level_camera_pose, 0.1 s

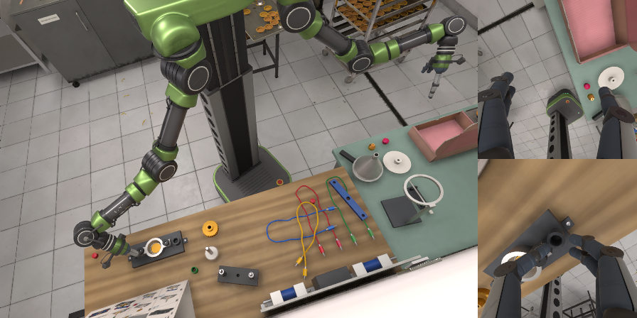R -562 1132 227, 1 100 1, -95 1 32, 28, tips 0 -19 144, 12 26 147, -12 25 147. L 743 977 897, 5 100 -1, -19 0 -98, 126, tips 0 75 145, 12 -74 147, -12 -74 147. Base. Camera 2047, -9 87 49, 99 10 0
R359783307501600501405501532028t500500500i500500500m500500500 L686744474505600499481500402126t500500500i500500500m500500500 B500500500

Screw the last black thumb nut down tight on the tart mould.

R358783308501600501405500532028t500499501m500501500
